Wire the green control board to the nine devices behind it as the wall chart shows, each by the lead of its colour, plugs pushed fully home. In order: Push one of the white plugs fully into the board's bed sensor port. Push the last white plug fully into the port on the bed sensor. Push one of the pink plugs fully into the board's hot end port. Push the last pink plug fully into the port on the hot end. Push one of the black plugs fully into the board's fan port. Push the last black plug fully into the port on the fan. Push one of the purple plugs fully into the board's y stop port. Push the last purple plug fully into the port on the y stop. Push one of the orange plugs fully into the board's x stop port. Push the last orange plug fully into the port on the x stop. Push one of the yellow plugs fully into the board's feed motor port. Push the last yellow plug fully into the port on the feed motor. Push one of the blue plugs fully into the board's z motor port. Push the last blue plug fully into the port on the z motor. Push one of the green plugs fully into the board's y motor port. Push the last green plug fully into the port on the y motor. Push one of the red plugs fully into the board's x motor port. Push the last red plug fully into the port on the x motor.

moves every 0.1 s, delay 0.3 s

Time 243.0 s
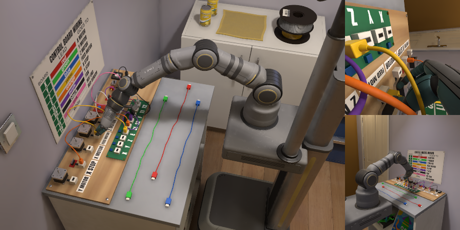C547 R431756470442581509482498402012t513523604i514557606m506538554e529683492

R535457518512485481500
R539462521513485481500m500500502
R543471522513485481500m500501502
R546479524513485481500
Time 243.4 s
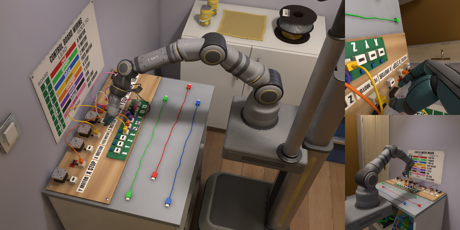C547 R441742473456589510499511401014t512520604i513559606m505536561e534676488

R549488525512484481500
R550493525512484481500e508491494
R551497525512484481500e507491490
R551499525512484481500e507492487
